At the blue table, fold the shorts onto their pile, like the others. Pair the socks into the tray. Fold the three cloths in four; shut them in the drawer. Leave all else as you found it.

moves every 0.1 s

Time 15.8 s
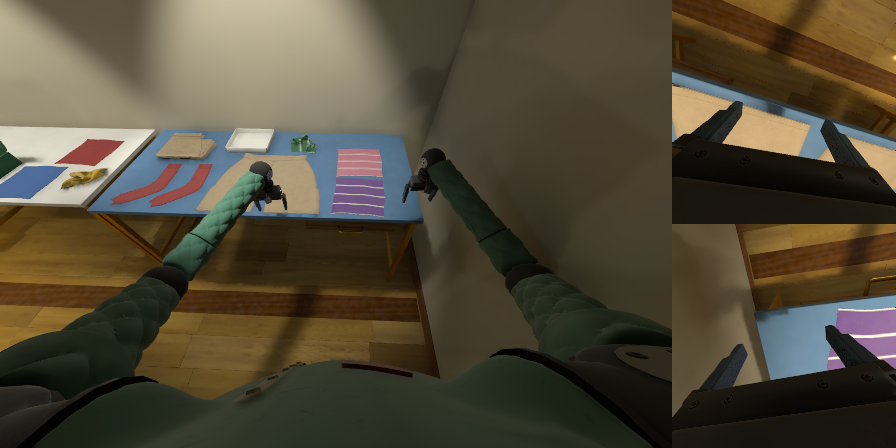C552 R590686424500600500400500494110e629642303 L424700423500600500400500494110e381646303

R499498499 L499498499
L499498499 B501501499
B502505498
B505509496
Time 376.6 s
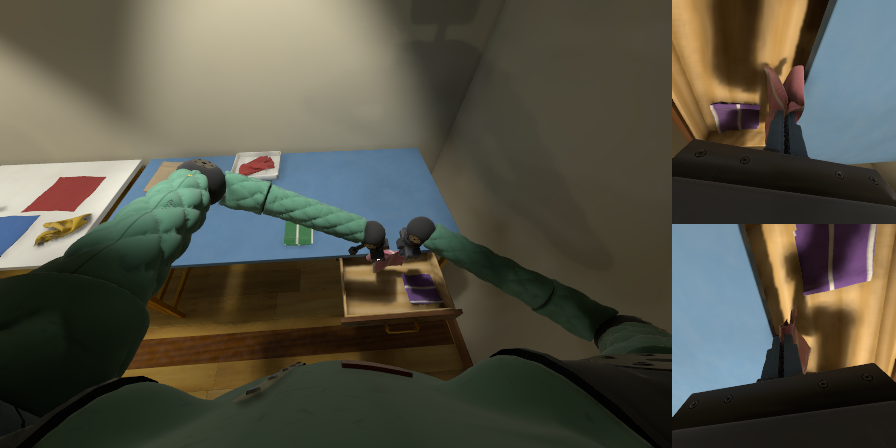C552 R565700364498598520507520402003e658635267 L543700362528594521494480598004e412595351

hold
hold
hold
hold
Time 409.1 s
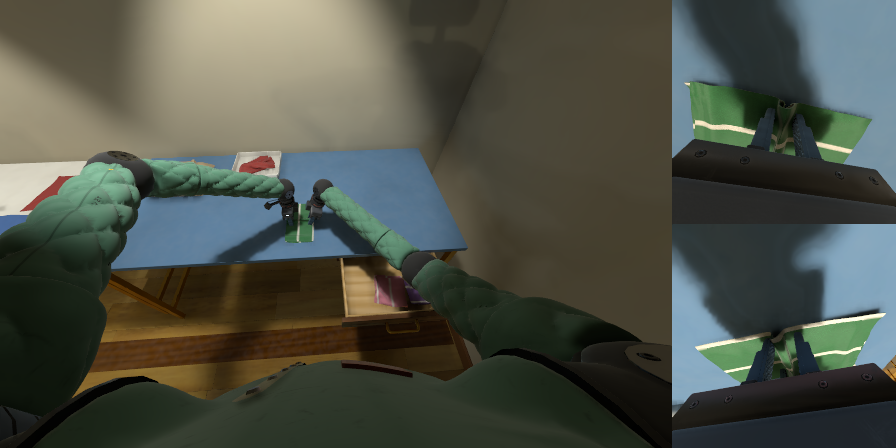C552 R467716418466594498507500400028e564655320 L445716417500600500493500600026e378583342

hold
L501504498500500500497
hold
hold
L501504498500500500509
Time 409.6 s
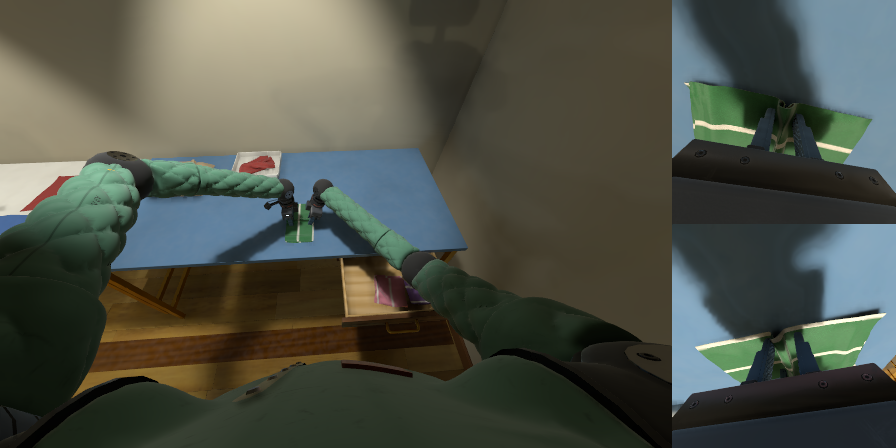C552 R467716418466594498507500400028e564655320 L445716417500600500493500600027e378583342

hold
hold
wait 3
R501502498500500500494 L501504497500501500495
hold
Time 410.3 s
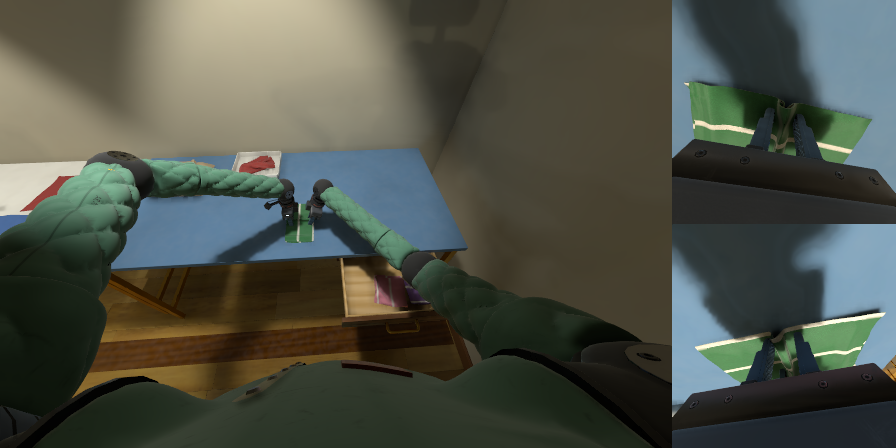C552 R467716418466594498507500400028e564655320 L445716417500600500493500600028e378583342

hold
L500504498500500499497
R501502499500500500494 L500504498500500499494
hold
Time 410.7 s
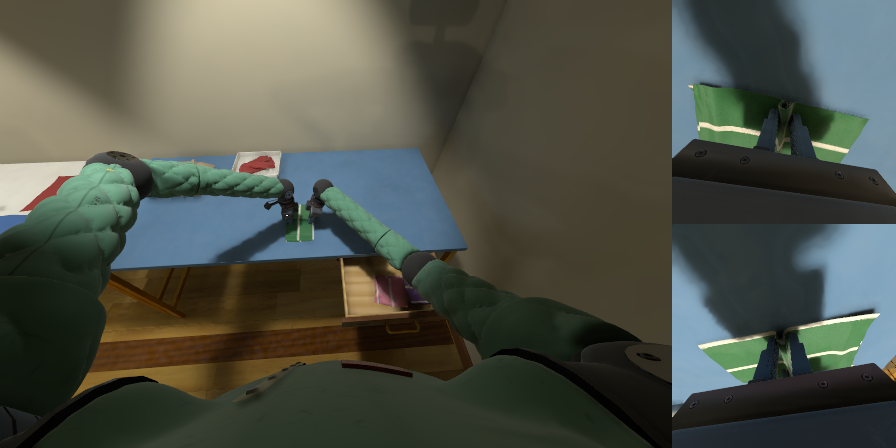C552 R467716418466594498507500400017e564655320 L445716417500600500494500600018e377583342

hold
hold
R501503499500500500495 L501504498500500500494
hold
R501502498500500500497
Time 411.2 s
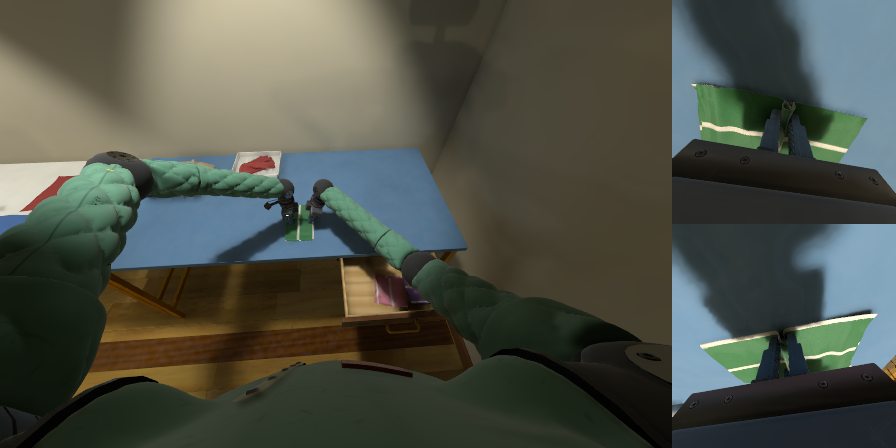C552 R467716419465594498507500400012e564655320 L445716417500600501494499600013e378583342

hold
R501503499500500499497 L500504497500500500496
hold
R502502498500500500504 L500504497499500500497
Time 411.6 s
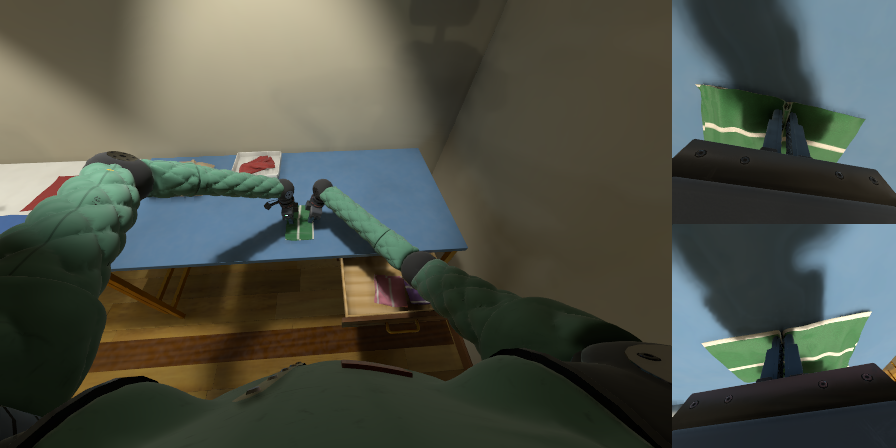C552 R467716418466594498507500400004e564654320 L445716417500600501493499600008e377583342

hold
R502502499500501500495 L500504498500500500500
hold
hold
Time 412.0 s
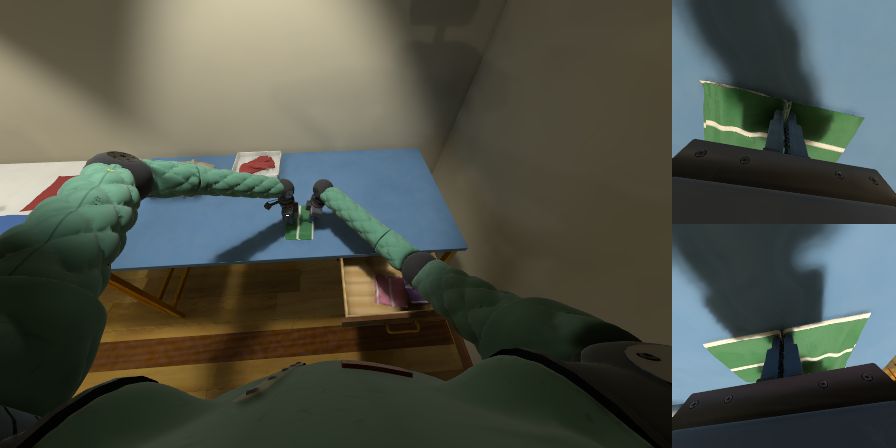C552 R467716418465594498506500400004e564655320 L445716417500600500493500600005e378584342

L500504498500500500490
hold
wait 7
R501496499 L500497497
R501488499 L500488497
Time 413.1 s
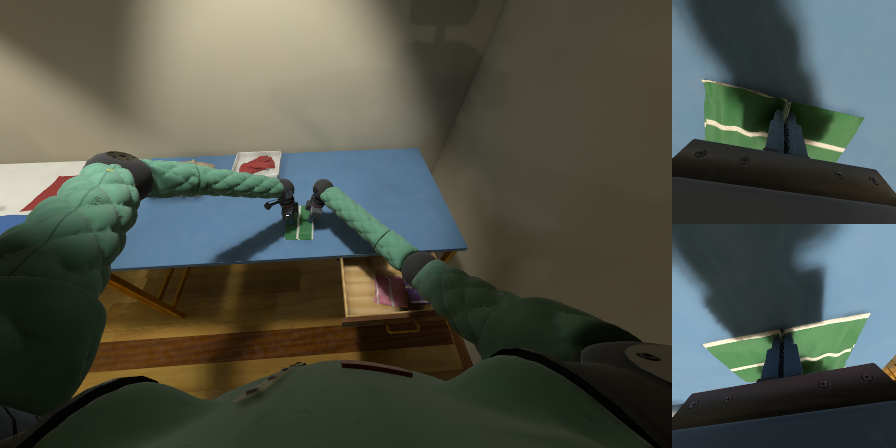C552 R467715418466594498506500400003e564655320 L445716417500600500493500600004e377583342

R501476499 L500476499e499490502
R502467498 L501465499e498483503
R502463498 L501461497e497483502
R502465498 L501463496e496486501
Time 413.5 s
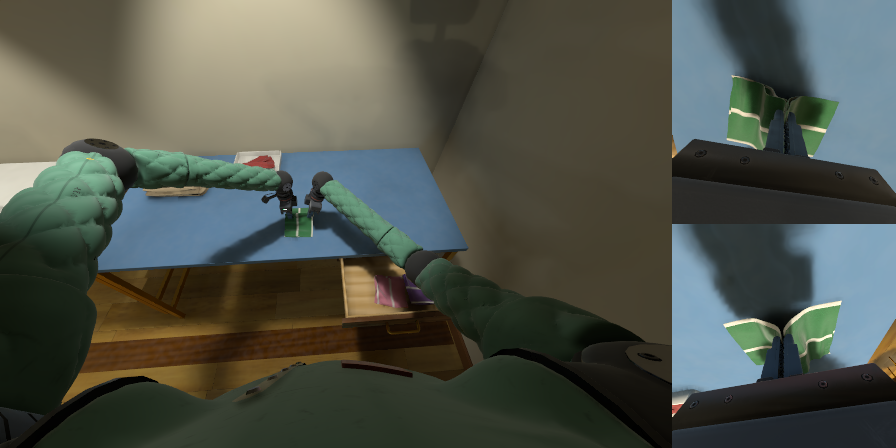C552 R467704417466594498506500400003e567653320 L445704416500600500493500600004e373575340

R505466496 L504465496e500487503
R510469494 L509469494
R518475489501499499500 L517475490501500501500
R525484484502500499500 L524484483
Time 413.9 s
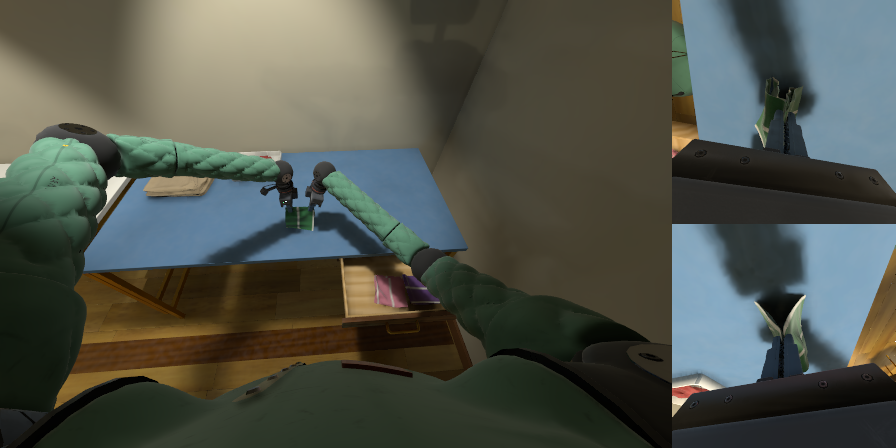C552 R471691415466594499507501400003e573653320 L449692414500600501493499600004e371567341

R528489481502500500500 L528488481502500501500
R530491481 L529491480502500500500
R530493480501500499500 L529493479e514499508
R529493480502500499500 L528493480501500500500e516499509
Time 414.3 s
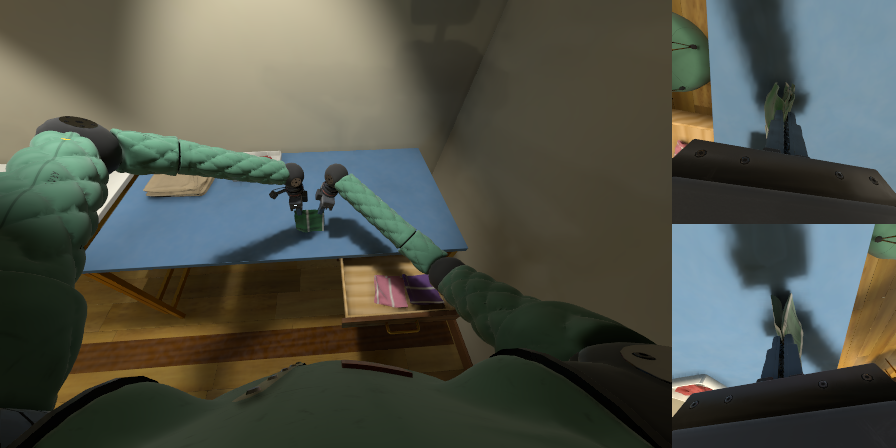C552 R482687407467594501506503400003e586655314 L461688406500600503493497600004e372564343

R529493480502500499500 L528492481502500501500
R530492481502500499500 L529492480502501501500
R529494480502500499500 L528493480502501500500
R529494479502500499500 L528495479502500500500
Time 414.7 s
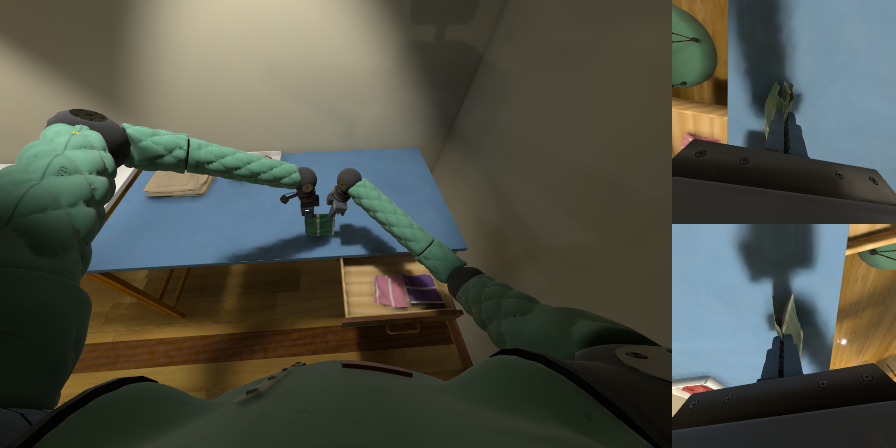C552 R494685399468595504506507400003e598657307 L473685398500600506494494600004e377563345

R528496479502500499500 L527496478e519503509
R528498478502500499500 L527497477502500501500
R527499477 L526498477503500501500
R526499477502500500500 L525500476
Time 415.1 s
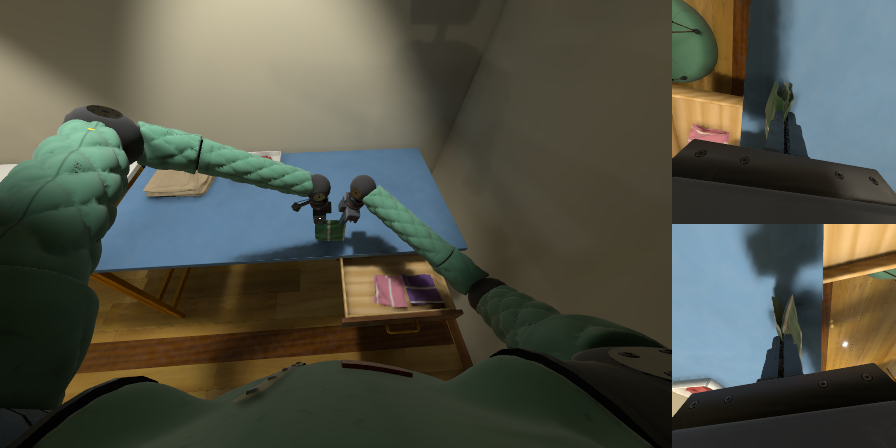C552 R506684390469595507506509401003e611657298 L484684388499600510493490599004e383562348

R526499477502500499500 L525500476502500500500
R526499477502500499500e522500480 L525500476502500500500
R526499476502500499500 L525499476502500500500e521504508
R525500476502500500500 L525498477502500500500e523505508
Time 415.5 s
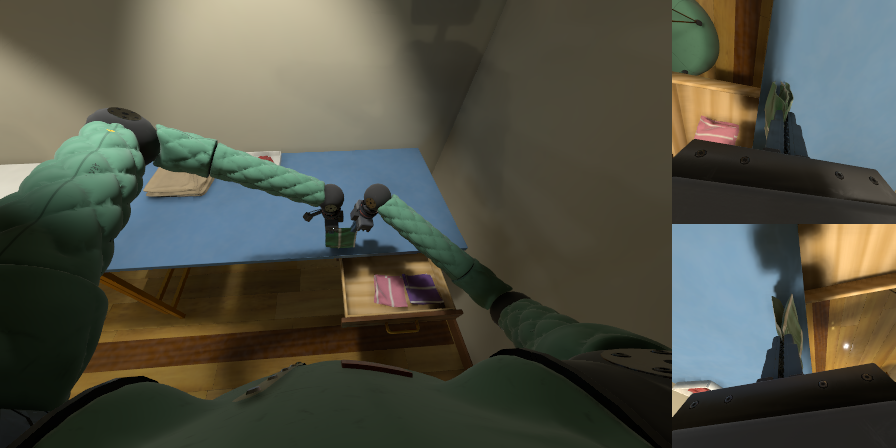C552 R517684380469595509506512401003e622657288 L495684379499599512493488599004e389564351

R526499477503500500500 L525498476502500500500
R526500476 L525500476502500500500
R525500476502500499500 L524500476503500501500
R524502477502500499500 L523502476
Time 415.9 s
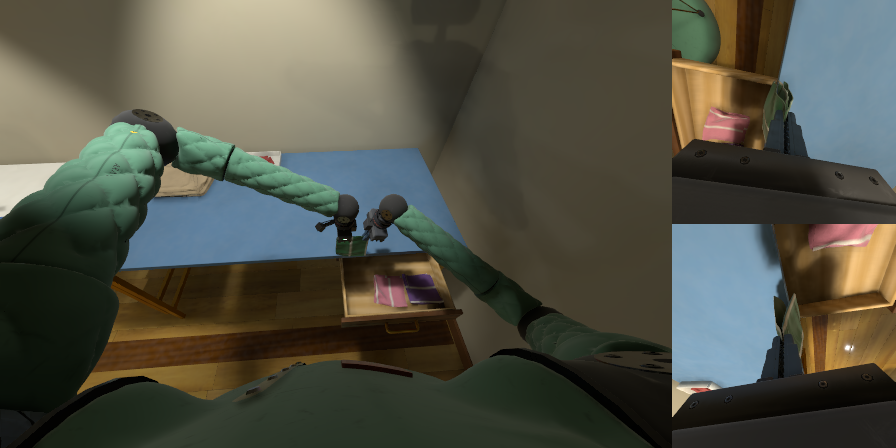C552 R528684370469594513506515401003e634654277 L506684369499599516493484599004e398567354

R521509479503500500500 L520510478502500500500
R517518481503500500500 L516518480503501500500e521518503
R511525484 L510525484e519522501
R507528487502500499500 L506529486502500500500e516525499
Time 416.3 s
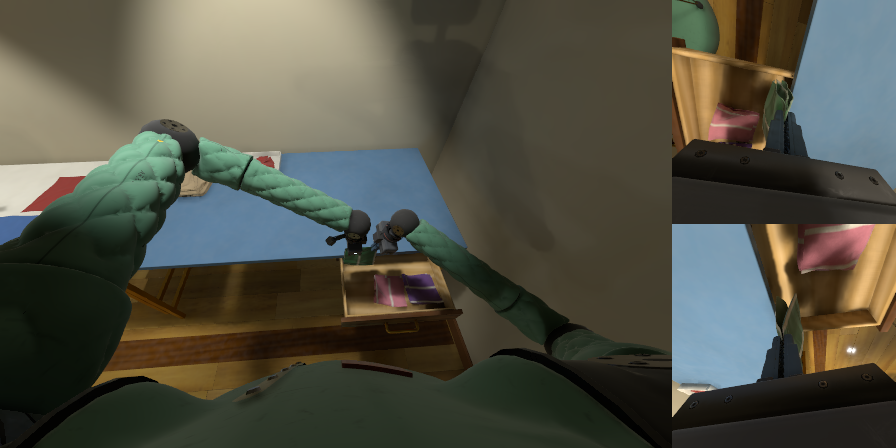C552 R535690363469594516506518402003e642652266 L513690362499598519494481598004e405574356

R504524490 L503525491502500500500e513520499
R503517493502500500500 L502517493502500500500
R502508496 L500508496
R500502498
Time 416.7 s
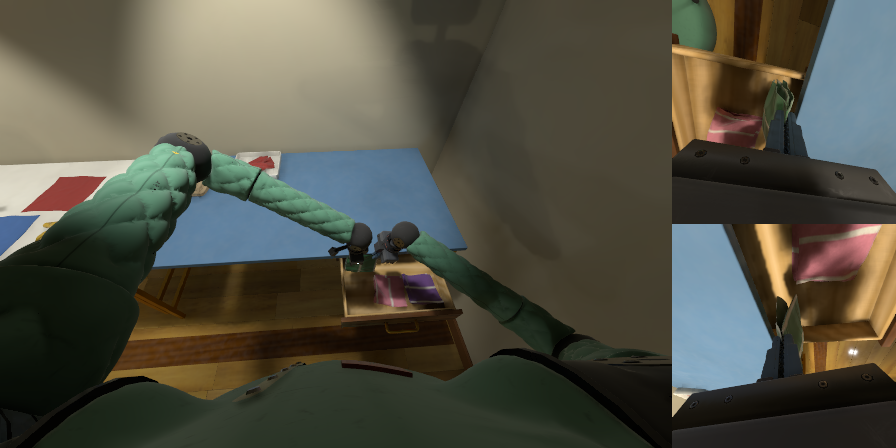C552 R537700360469593517506520402003e643652261 L515699358499598521494479598004e409580355

hold
hold
hold
hold
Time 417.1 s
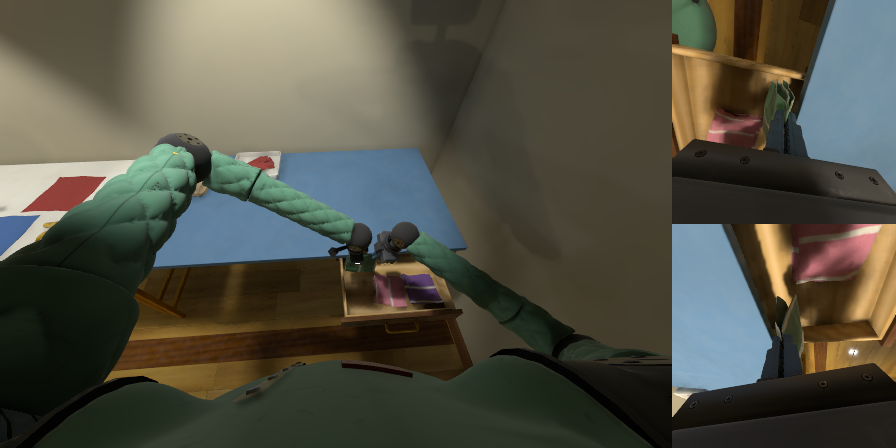C552 R537700360469593517506520402003e643652261 L515700358499598521494479598004e409580355

hold
hold
hold
hold
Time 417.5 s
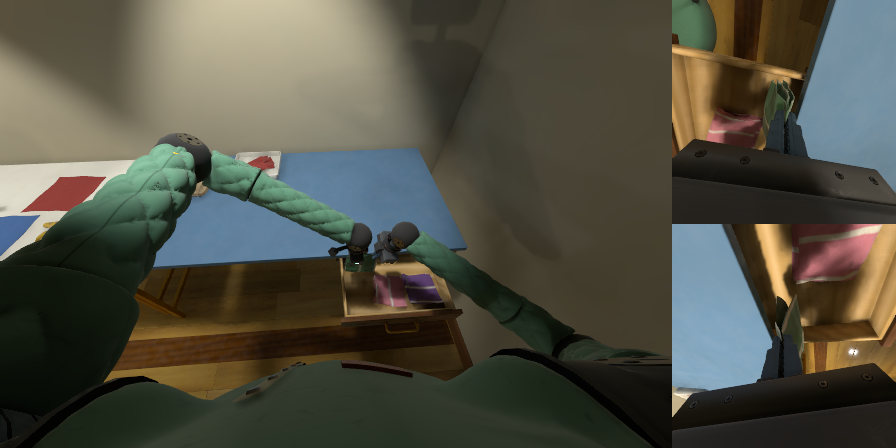C552 R537700360469593517506520402003e643652261 L515700358499598521494479598004e409580355

hold
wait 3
R500499499501500499500 L499500499
R499503501503500499500 L498504502503500501500
R498508505506500500500 L497508505506500501500
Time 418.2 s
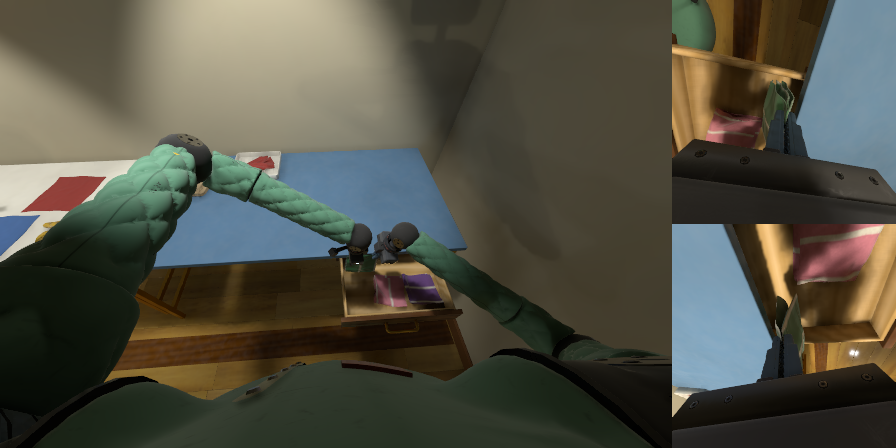C552 R537700360470593519507522403003e643652261 L515701359498598522494478597004e409581355

R498514508510500501500 L496514508510500501500
R497519510514500501500 L496519510514500501500
R498521509515500501500e491511482 L497522509515500501500
R499520505515501500500e491511480 L498520505514500501500
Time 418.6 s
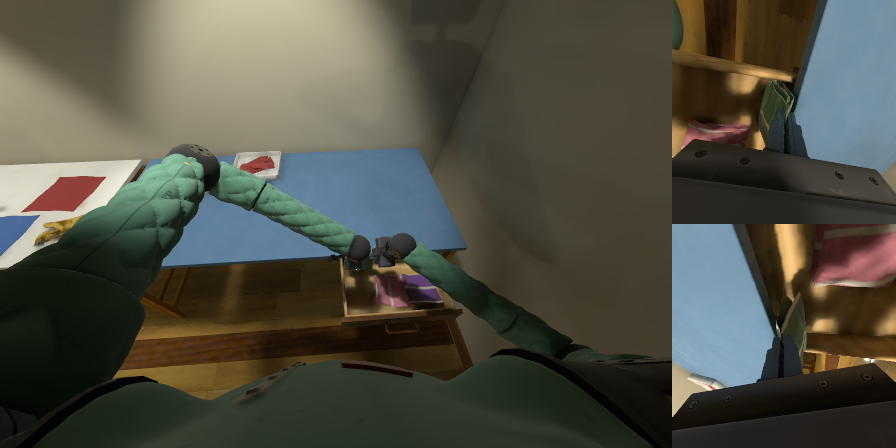C552 R536708364468588534506538408003e641655255 L514709363497592538494462592004e412587354

R500519495510501500500e495507481 L499518495510500501500
R500516485505500500500 L500516485506500500500
R501513479 L501513480e501524492
R501511477 L500512477e494530488
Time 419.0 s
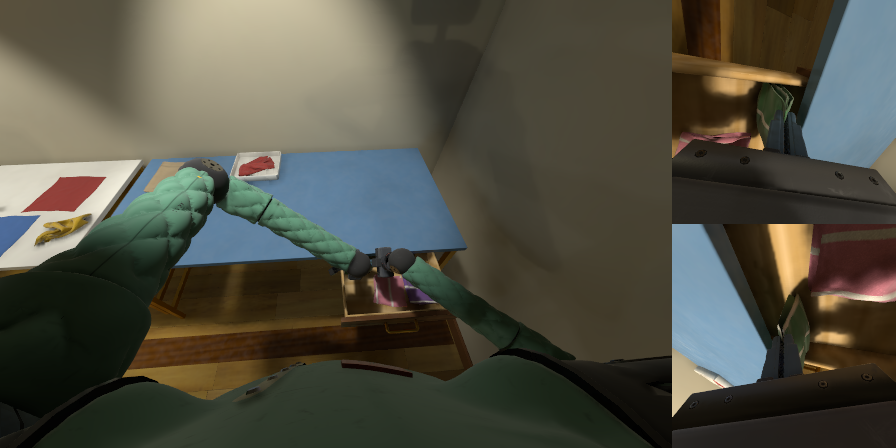C552 R536716360468585542506546412003e641657246 L514716358497588547494453588004e414596352

R501510477 L500510477e496527489
R501509477 L500510478
R501511476 L500511477
R502511477 L501511477
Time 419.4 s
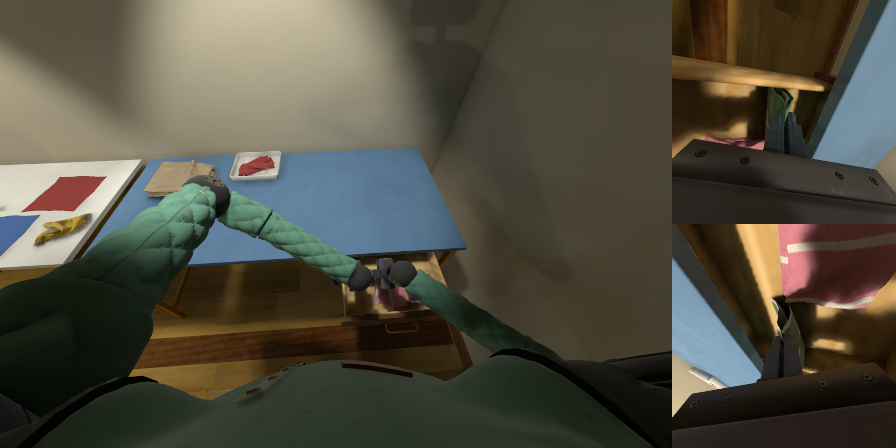C552 R537721351468585542506546412003e643656239 L515721349497588547494453588004e413605348

R501511477 L501511476
R501510477 L500510477e508512495
R501510478 L500510477
R501511478 L500511478
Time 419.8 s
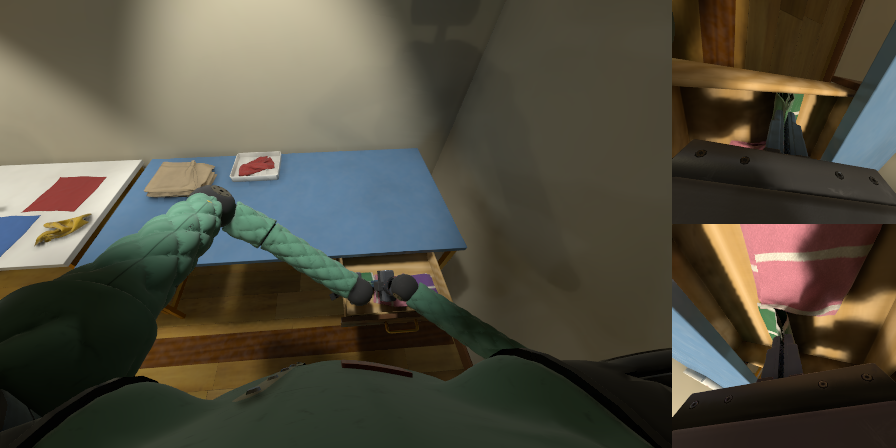C552 R537726341468585542506546412003e644655232 L516726340497588547494453588004e415612346

R501511477 L500512477e499523488
R501510478 L500510479e494528483
R501508483 L500508482e496523486
R501505487 L500506487e500513492
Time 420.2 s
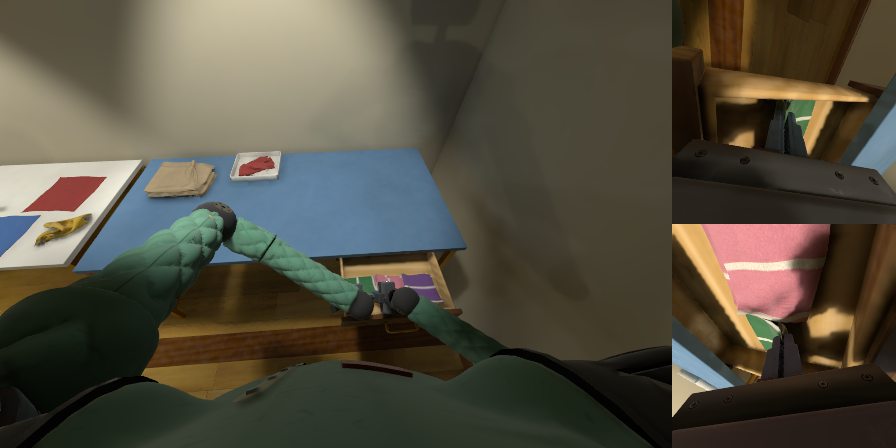C552 R538731333468585542506546412003e644655225 L516731331497588547494453588004e414621340

R500502493
L499500498
hold
hold
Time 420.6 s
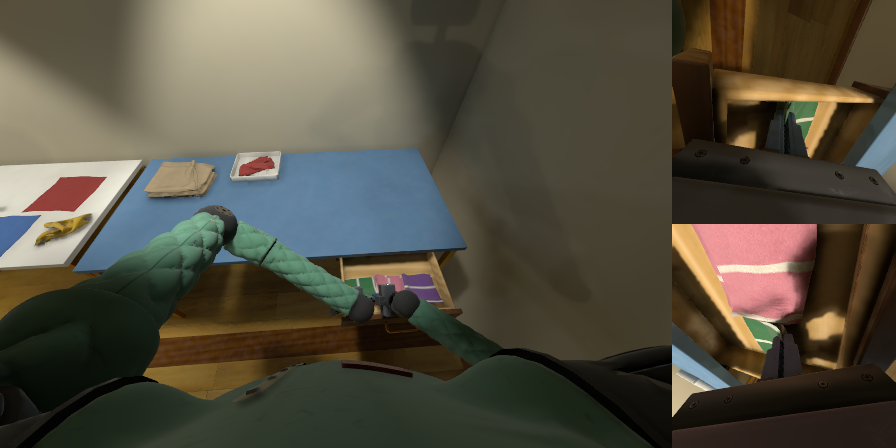C552 R538732331468585542506546412003e644654224 L516732330497588547494453588004e414623339

hold
R500498499501500500510 L499498499500500501510
R500498498501500500519 L499498498500500501518
R500498497 L499498497
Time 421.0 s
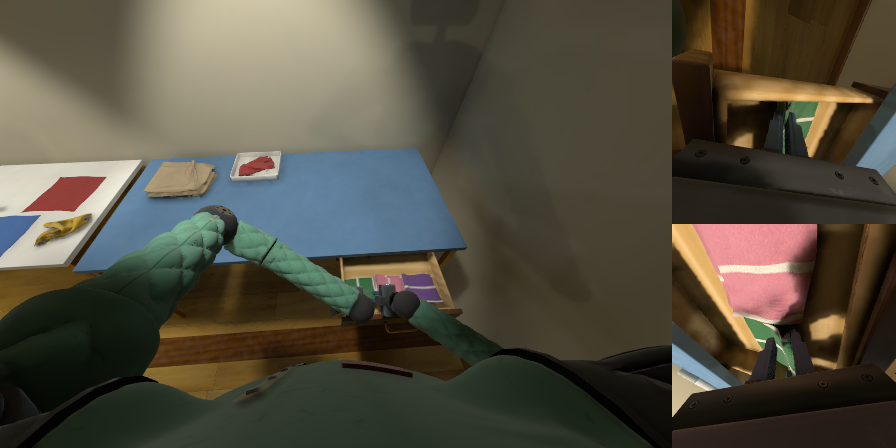C552 R538732331467584543506547412022e645654224 L516732330497588547494453588014e414623339

R499498497500500500514 L499498497500500500523
R499498497 L500498497
R499498497500500499508 L500498497500500499507
R500498497
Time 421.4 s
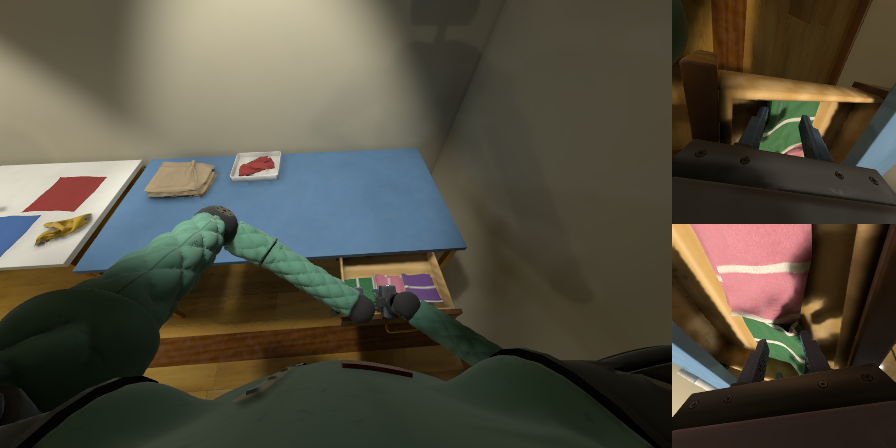C552 R538731330468585543506547412044e645654223 L516732329497588547494453588045e414623339

R499498498500500500500 L499499498
hold
hold
R500499499
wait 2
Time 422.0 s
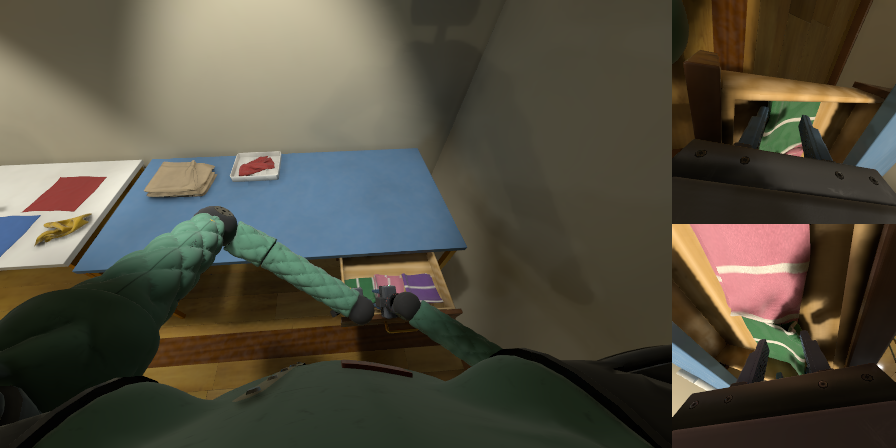C552 R538731330468585543506547412044e645654223 L516732328497588547494453588045e414623339

hold
R499498499 L499498499
R498498499 L498498499
hold
L499499499
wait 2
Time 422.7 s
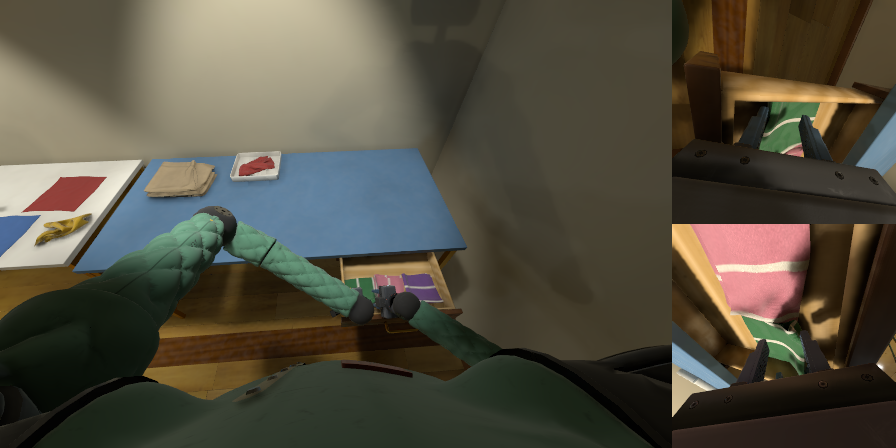C552 R538731330468585543506547412044e645654223 L516731328497588547494453588045e413623339

R500492492 L500492492
R501483485 L500483485
R502470484498501499500e509491494 L499470484499500500500e498489506
R503461487497501498497 L497460488497500500500e493481510
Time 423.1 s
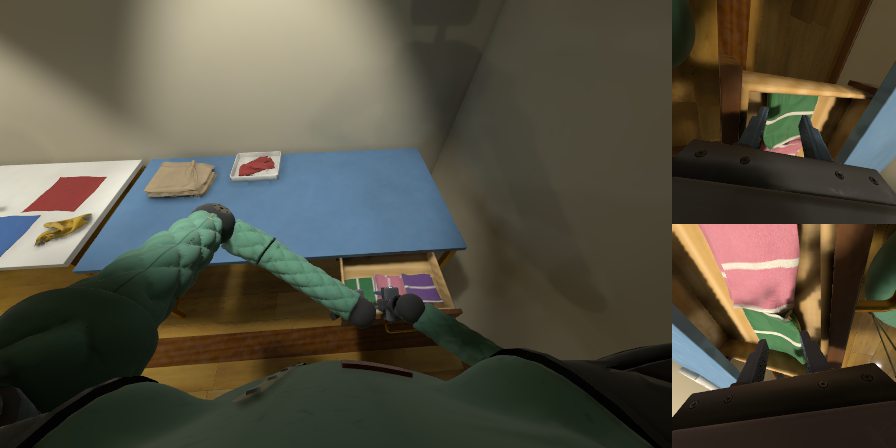C552 R539722325469586541506545411044e647651220 L516722323497589545494454589045e413621340

R507458488499502496500 L490456493495500500500e484475511
R512464487503504494500 L483459497495500500504e477474509
R516473484507505493496 L477465500496500500500e473475506
R518483482510505492494 L472472499497500500503e470477503
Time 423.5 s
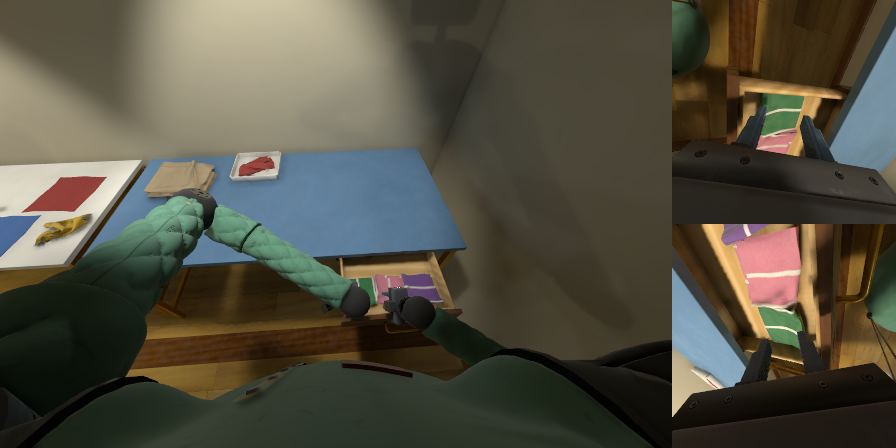C552 R545709319479585548505550413035e652646214 L508706322497592539494461592052e403611343

R516490482510505493500 L466475499e465477500
R512494486508504495500 L462475499499500500503e462475498
R510496488507503496500 L460475499498500500500e459473496
R510496489507503496496 L460475500498500500504e459471494
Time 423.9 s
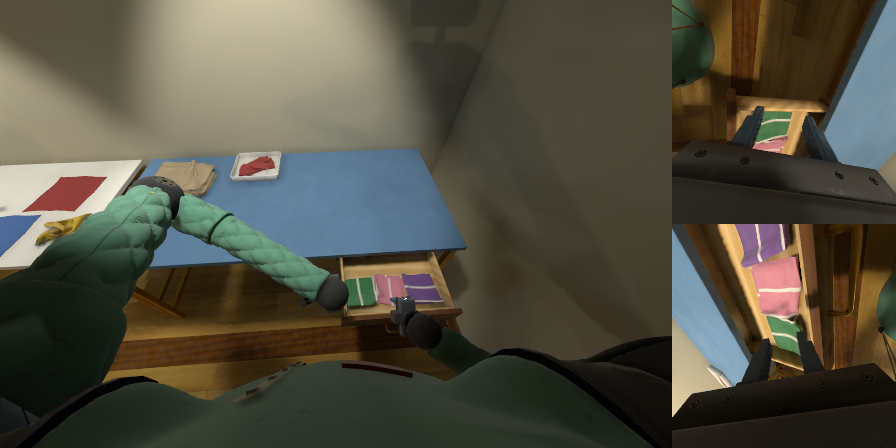C552 R551706313488580558504559420031e652643202 L493696323498593537494463593059e387600343

R511496489507503495500 L460474500498500500500
R511496489507503495500 L461474499498500500500
R509496490506503496500 L468479498498500500500
R505496492504502498500 L478485498
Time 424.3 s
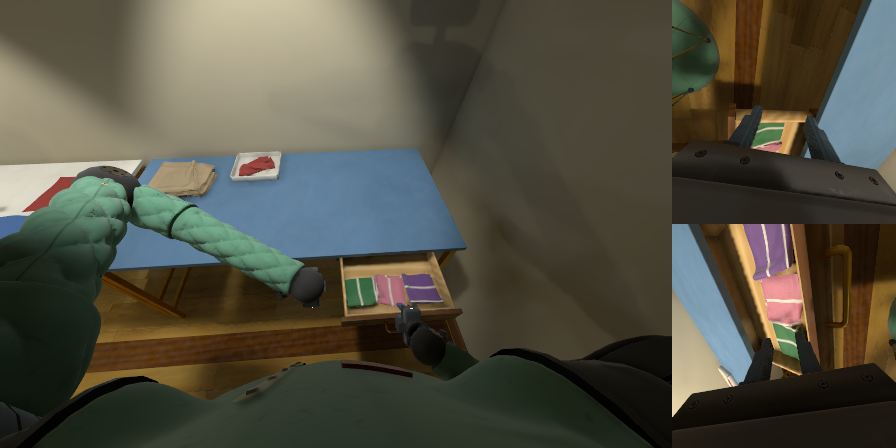C552 R556705309495575566505566425031e651640192 L478686323498594534494465594059e370589338

R503498496502501499500 L488492500
L496497500
hold
R499499499
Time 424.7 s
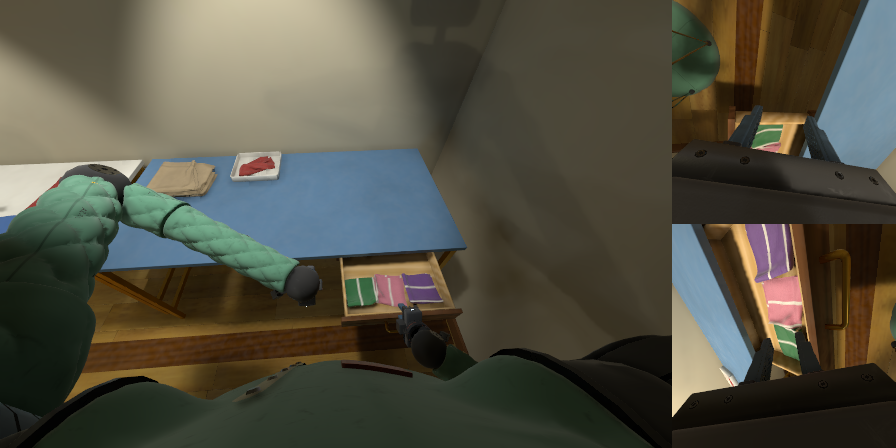C552 R556705309495575567505567426031e650640190 L476685323498594534494466594059e366587337

R499499497
R501502494502500500500
R503506490503500500500
R505510484505500500500
